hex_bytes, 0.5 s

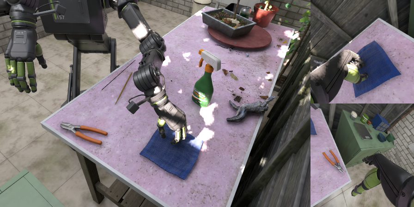R -336 408 527, 0 100 0, 6 0 -100, 96, tips 15 -12 123, 21 106 124, 4 106 125, -13 107 122, -28 104 102. L 78 577 439, 0 100 0, -86 -1 50, 23, tips 15 -28 125, 21 -65 125, 4 -66 125, -12 -66 122, -27 -68 109. Camera 609, 4 69 72, 100 -6 0

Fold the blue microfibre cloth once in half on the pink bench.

8008008008008008000008008008008008008008008008008008008008008008007CB8518D781C80B817C3E800800800800800800800800800800800800800800800
